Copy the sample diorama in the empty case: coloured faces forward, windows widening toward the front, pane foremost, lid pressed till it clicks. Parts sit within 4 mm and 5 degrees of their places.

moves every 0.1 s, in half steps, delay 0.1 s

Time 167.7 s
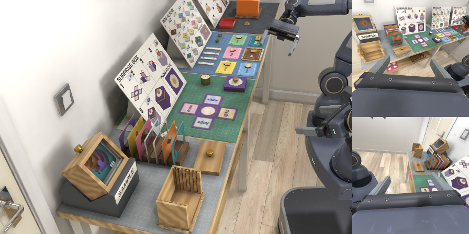C538 R585697602454538420411477540110e684665619 L583684473442546567574496567110e679664479

hold
R500496500 L500496500
R500484500e500484500 L500484500e500484500
R500470500e500468500 L500470500e500468500
R500456500e500458500 L500456500e500458500
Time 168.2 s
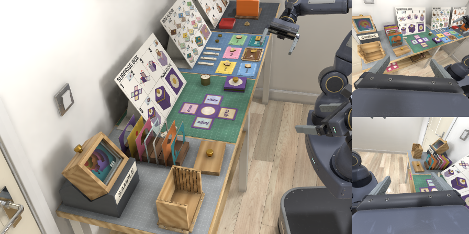C538 R585693602454538420411477540110e684661619 L583680473442546567574496567110e679661479

R500450500e500460500 L500448500e500458500
R500450500e502460501 L500448500e500458500
R500454500e500458500 L500456500e500458500
R499462502e500460500 L499462502e500460500
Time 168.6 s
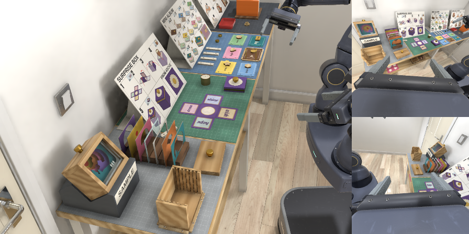C538 R585682602454538420411477540110e684652619 L583669473442546567574496567110e679652479

R500458500e500460500 L499458502e500460500
R500460500e500460500 L500460500e500460500
R502460501e500458500 L500460500e500460500
R500462500e500458500 L500462500e500458500
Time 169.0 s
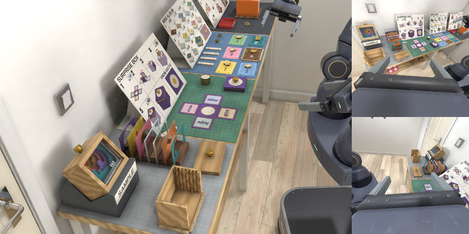C538 R585674602454538420411477540110e684643619 L582661473442546567574496567110e679643479

R500460500e500458500 L502460501e502458501
R500466500e498458499 L502466501e502460501
R502478501e498466499 L500478500e502468501
hold
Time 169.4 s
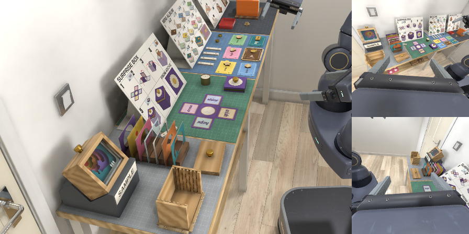C538 R585667602454538420411477540110e684635619 L583654473442546567574496567110e679635479

R500498500 L500498500
hold
hold
hold
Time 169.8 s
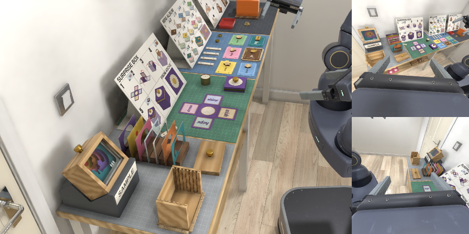C538 R585667602454538420411477540110e684635619 L583654473442546567574496567110e679634479

B502501500
B509505500
B520511499
B531518499
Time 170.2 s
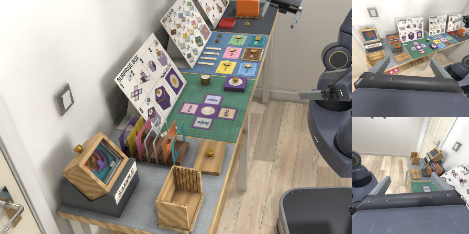C538 R582666601453537420412477540110e680635617 L579653471442546567574497567110e675634477

B541523499
B547527499
B552530499
B553530498
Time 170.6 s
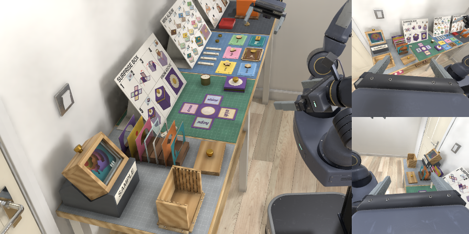C538 R564667591453538420412477541110e665635609 L561654462442546567575496566110e660634469

B553530498
R499500502 B548527499
B541523499
B533519499
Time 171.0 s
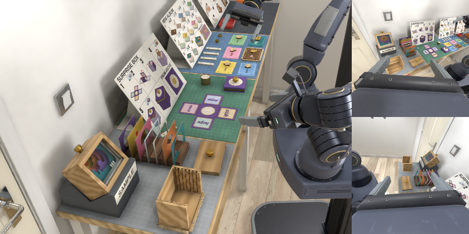C538 R541667580453538420412477541110e643635597 L538654450443546568575496566110e637634457

B523513499
B510506500
hold
hold
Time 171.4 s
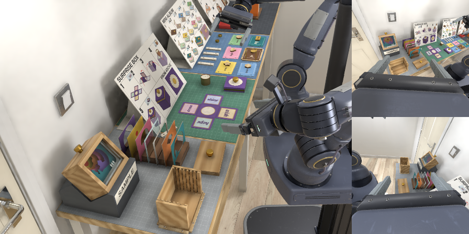C538 R534667576453538420412477541110e633635591 L530654446443546568575496566110e627635451

hold
hold
hold
hold
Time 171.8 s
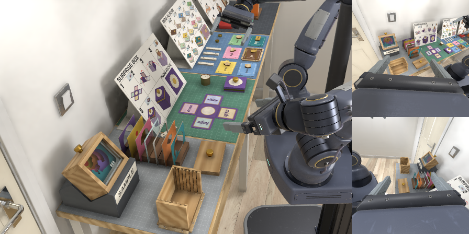C538 R534667576453538420412477541110e633635592 L530654446443546568575496566110e627634451

R477514493501500498460
R449530483502498496460
R426542474500498494460
R418546473503498493500
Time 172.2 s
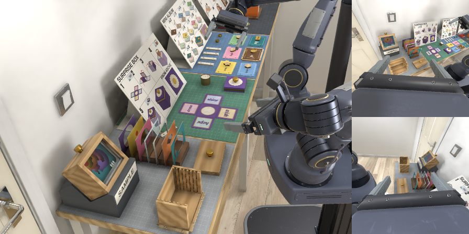C538 R525672572455539420411479540096e623632596 L530654446443546568575496566110e627634451

R414550473503498493460
R413550470503500493460
R415550471503500493460
R415548471503498493467
